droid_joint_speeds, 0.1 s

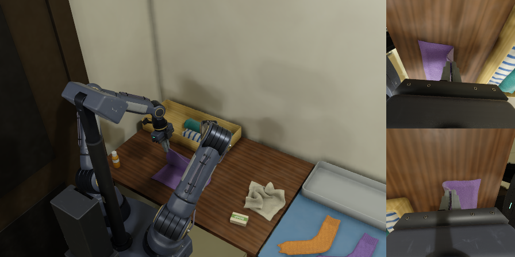R joints -10 42 12 91 -27 65 -53, 463 -82 87, -14 0 -99, -99 0 14, 4. L joints 5 30 19 101 -25 55 -64, 459 142 112, 0 -16 -99, 100 0 0, 3. Torso joints 493. Base. Camera -607 -828 1376, 62 47 -63, 57 -82 -5

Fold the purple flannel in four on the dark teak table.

[0.07, 0.18, 0.03, -0.18, 0.14, 0.26, -0.10, 0.98, -0.01, -0.05, -0.03, 0.18, -0.06, -0.12, 0.06, 1.00, 0.000, 0.000, 0.000, 0.00]
